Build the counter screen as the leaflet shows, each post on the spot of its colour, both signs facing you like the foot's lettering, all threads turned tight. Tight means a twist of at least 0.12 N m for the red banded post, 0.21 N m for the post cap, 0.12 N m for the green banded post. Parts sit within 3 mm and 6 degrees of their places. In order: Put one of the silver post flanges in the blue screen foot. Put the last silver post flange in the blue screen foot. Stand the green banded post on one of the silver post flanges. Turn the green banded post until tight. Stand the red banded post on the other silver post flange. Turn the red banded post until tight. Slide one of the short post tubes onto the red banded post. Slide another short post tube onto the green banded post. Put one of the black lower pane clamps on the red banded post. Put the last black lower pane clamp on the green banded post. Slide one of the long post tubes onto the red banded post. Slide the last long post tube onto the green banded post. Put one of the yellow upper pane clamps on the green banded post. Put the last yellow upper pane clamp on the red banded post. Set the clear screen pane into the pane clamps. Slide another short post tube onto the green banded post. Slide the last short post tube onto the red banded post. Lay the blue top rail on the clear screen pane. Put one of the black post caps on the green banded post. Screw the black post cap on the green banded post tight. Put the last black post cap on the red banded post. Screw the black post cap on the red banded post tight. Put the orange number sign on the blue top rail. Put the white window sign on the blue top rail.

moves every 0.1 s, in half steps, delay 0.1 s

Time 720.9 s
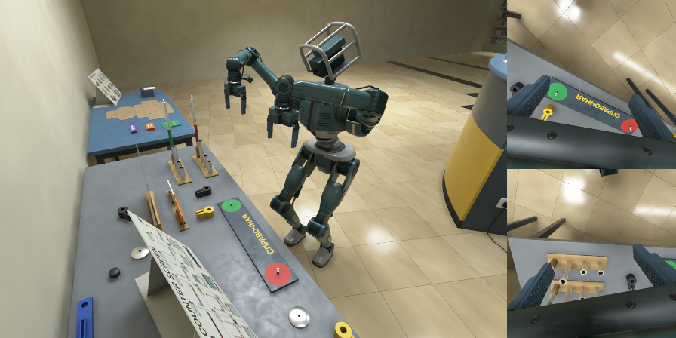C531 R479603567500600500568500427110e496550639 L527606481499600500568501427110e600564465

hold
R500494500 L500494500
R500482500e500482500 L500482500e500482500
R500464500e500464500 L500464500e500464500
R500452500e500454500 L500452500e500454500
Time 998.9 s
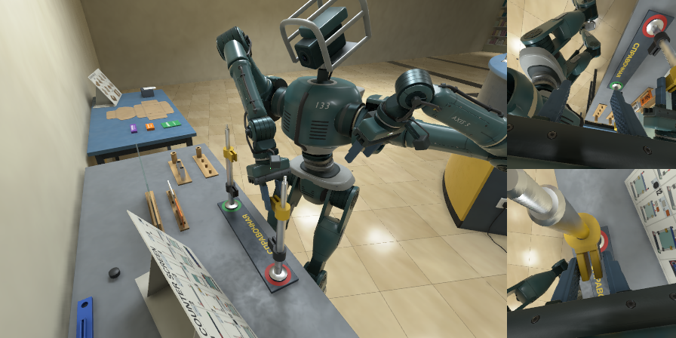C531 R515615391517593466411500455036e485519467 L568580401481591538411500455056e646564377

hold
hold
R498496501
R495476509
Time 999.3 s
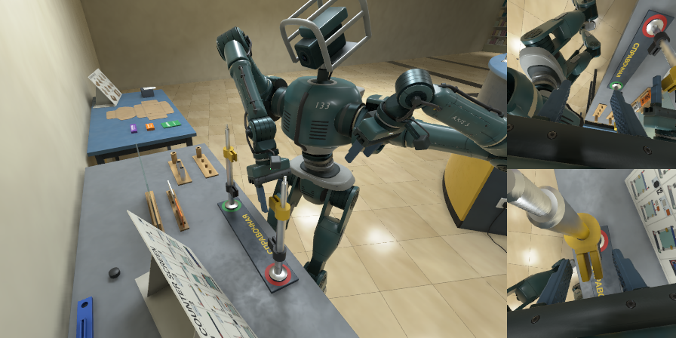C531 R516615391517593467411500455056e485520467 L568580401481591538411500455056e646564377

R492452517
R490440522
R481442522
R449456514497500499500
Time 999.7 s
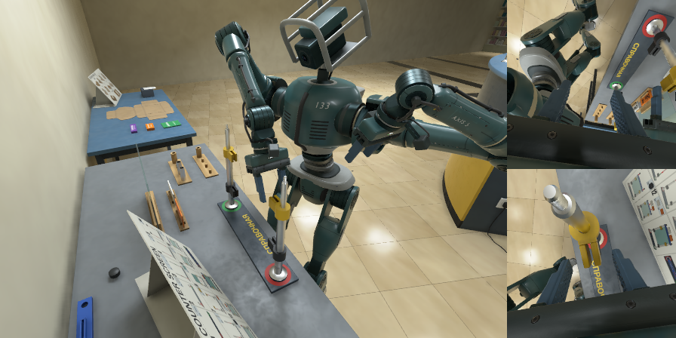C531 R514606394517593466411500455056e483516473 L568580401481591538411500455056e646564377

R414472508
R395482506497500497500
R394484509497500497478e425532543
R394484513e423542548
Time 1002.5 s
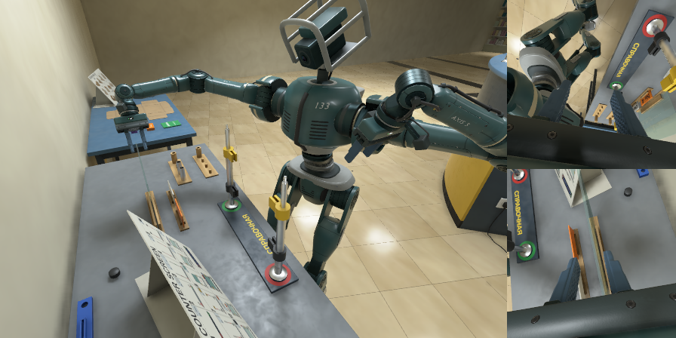C531 R394606463526581448411500455034e441561538 L568580401481591538411500455056e646564377

hold
hold
hold
R503522477502500499500
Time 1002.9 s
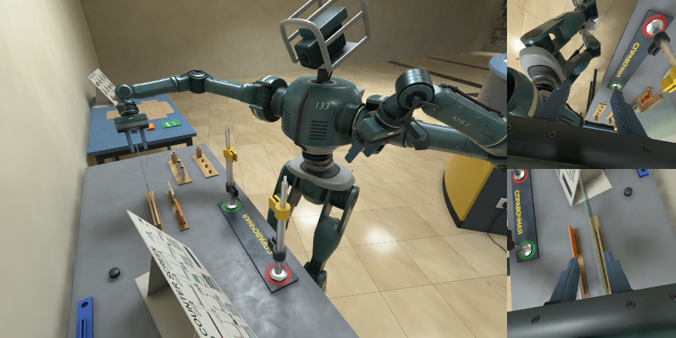C531 R394606464526581448411500455034e441561538 L568580401481591538411500455056e646564377

R506542455
R509554452e490522474
R513552461
R513544475
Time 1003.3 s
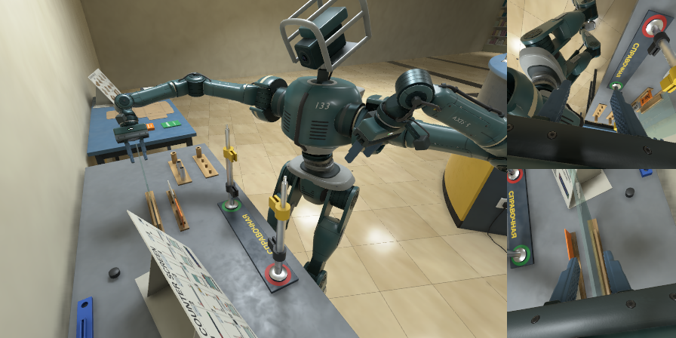C531 R396615455527581448411501455034e439564533 L568580401481591538411500455056e646564377

R511528480
R506514489
hold
hold
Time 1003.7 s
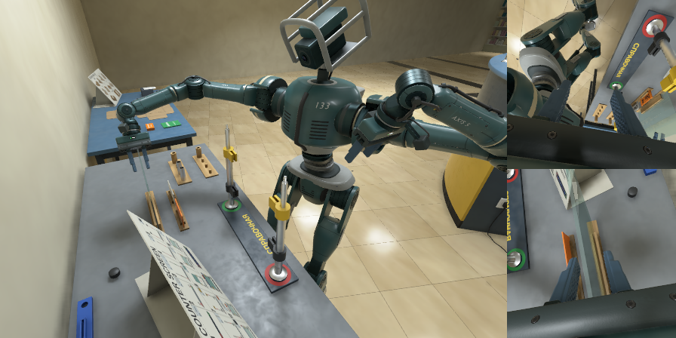C531 R398620452527581448411500455034e438566531 L568580401481591538411500455056e646564377

R498500501501500502466
hold
R500500500
hold
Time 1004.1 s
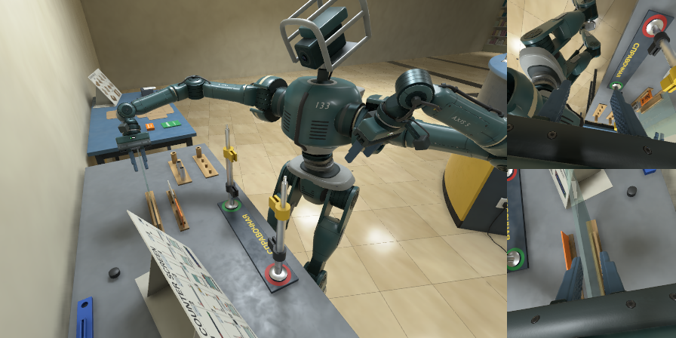C531 R398620452526582448411500455020e438566531 L568580401481591538411500455056e646564377

hold
hold
hold
hold
R500466500
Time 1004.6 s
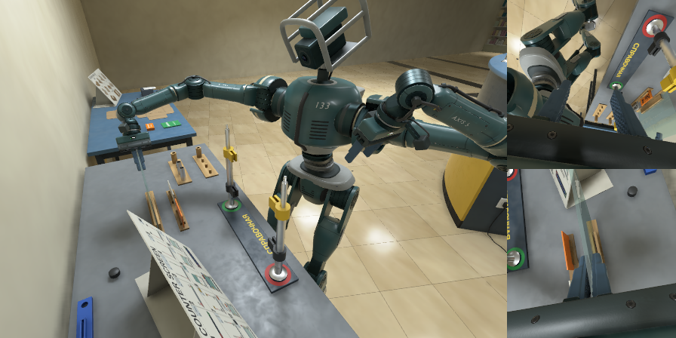C531 R398620452526582449411500455005e438566531 L568580401481591538411500455056e646564377

R500432500
R499410498
R506410499
R525408506497500499500e510470522
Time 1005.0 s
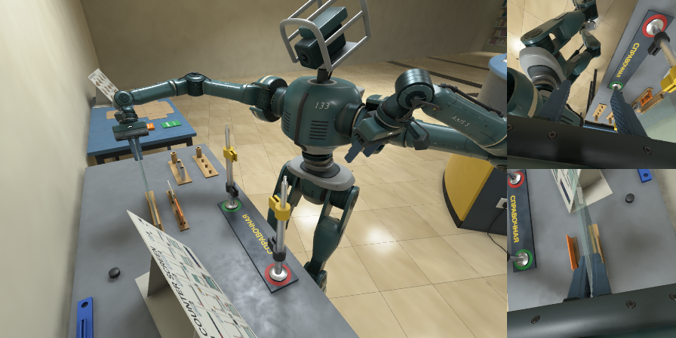C531 R398607452526582449411500455005e439563532 L568580401481591538411500455056e646564377

R548404513e516470541
R563404518e516478545
R565406517e516484541
R564406515e516484535
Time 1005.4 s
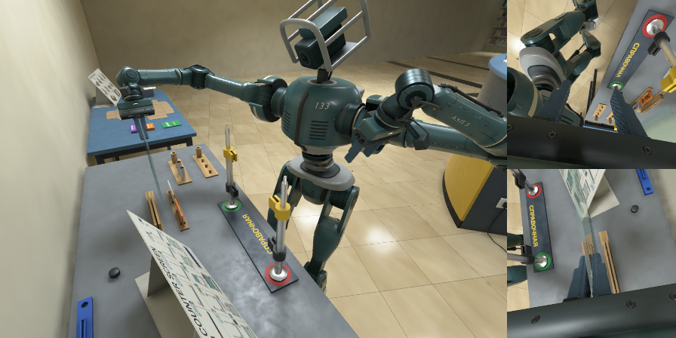C531 R408588455525582449410500455005e442557539 L568580401481591538411500455056e646564377

R564406515e515484528
R566406514e514482522
R566408514
R568408513499498498500
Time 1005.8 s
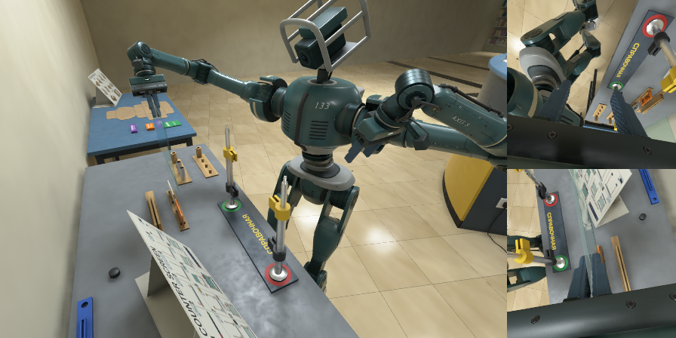C531 R422568458525582449410500456005e445554545 L568580401481591538411500455056e646564377

R569410512
R570412510
R572412509
R574412508e514462498
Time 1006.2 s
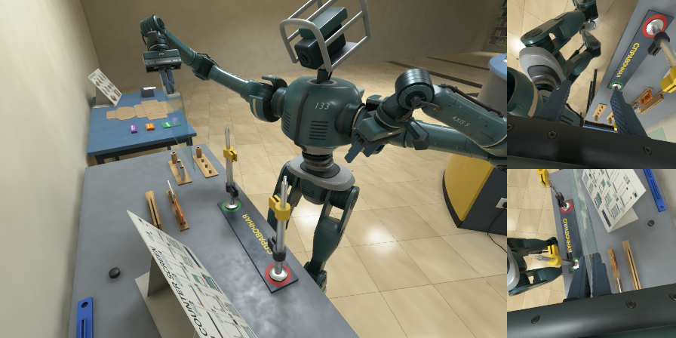C531 R437550461526582449410501455005e447549546 L568580401481591538411500455056e646564377

R575414506
R576416503
R578418502
R582422498
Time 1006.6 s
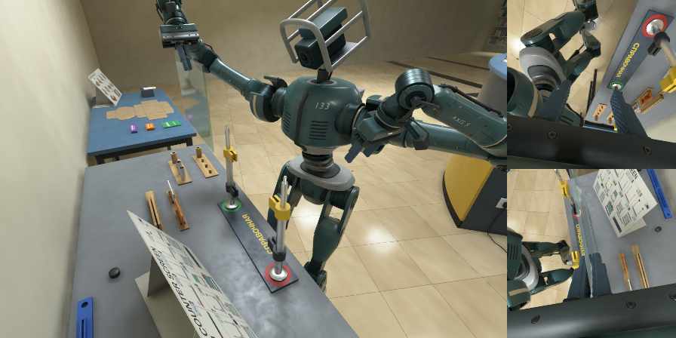C531 R453532462526582449410501455005e450541545 L568580401481591538411500455056e646564377

R587428493498498501500
R591436487e527448483
R595444481
R597460471
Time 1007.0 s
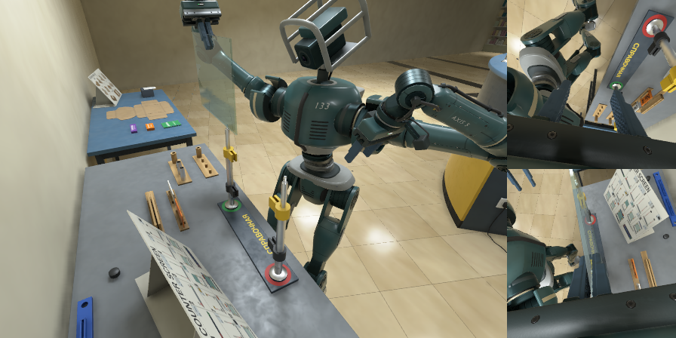C531 R472518461527582449411501455005e455531541 L568580401481591538411500455056e646564377

R598478460e527456477
R593504449e536454488
R585526441e544456495 L500500500
R571548439e539462493
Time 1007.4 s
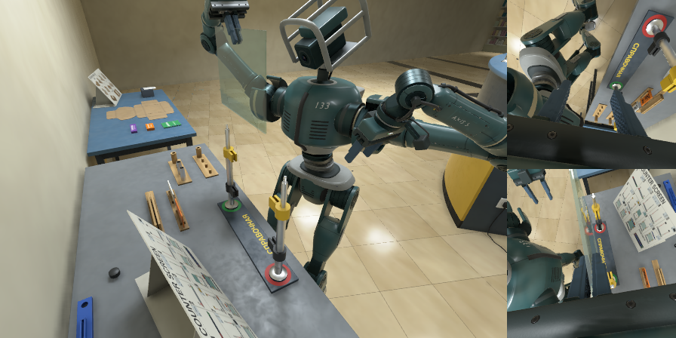C531 R493517451527581448411501455005e461521537 L568580401481591538411500455056e646564377

R557564437e529470487
R544576436e521476479
R536582435e518478472
R529584438e513480466
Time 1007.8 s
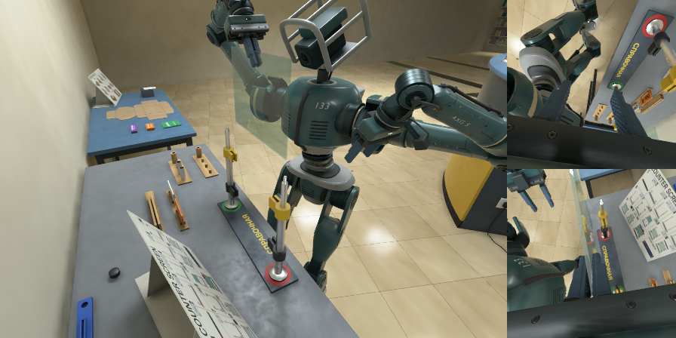C531 R505531438527581448411501455005e468514534 L568580401481591538411500455056e646564377

R523580444e509484463
R511552466
R501518488
hold
